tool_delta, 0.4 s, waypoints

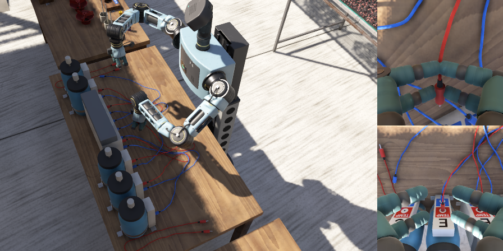R -302 1384 1428, 0 100 0, 45 0 -89, 26, tips 19 -21 109, 19 21 109, -19 21 109, -19 -21 109. L -179 1578 1166, -1 100 0, -29 0 -96, 0, tips 19 4 107, 19 -6 107, -19 -11 107, -19 11 107. Base. Camera 1626, 4 80 60, 100 -5 0

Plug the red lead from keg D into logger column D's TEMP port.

R500499501500500500501t500500500i500501500m500500500r500500500 L420470462498498420500t500488489i500518483m500519484r500481484 B500500500
